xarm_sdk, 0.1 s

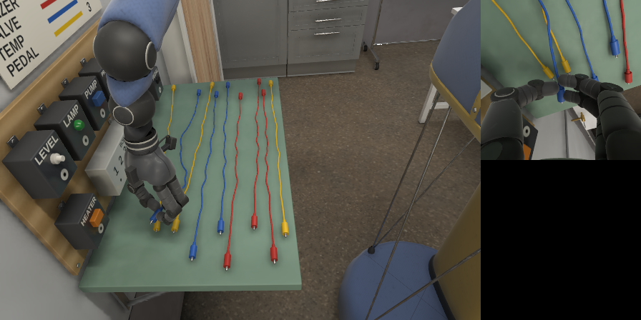R 782 99 870, 5 10 -99, -88 48 0, 2, tips 0 -15 158, 15 4 159, -15 15 161. Base. Camera 534 523 1410, 10 -73 -67, -99 -4 -9
arm.set_servo_cartesian([781.5, 98.7, 870.3, 179.9, 6.5, -118.6])
arm.set_gripper_position(11)
arm.move_thumb(0.0, -14.7, 158.3)
arm.move_index(15.2, 4.3, 159.4)
arm.move_middle(-15.2, 15.3, 160.8)
base.move(0.0, 0.0, 0.0)

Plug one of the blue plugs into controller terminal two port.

arm.set_servo_cartesian([779.9, 80.8, 876.1, 179.8, 6.5, -127.6])
arm.set_gripper_position(0)
arm.move_thumb(0.0, 2.2, 147.3)
arm.move_index(15.2, -9.4, 151.5)
arm.move_middle(-15.2, -1.7, 151.8)
base.move(0.0, -0.1, 0.0)
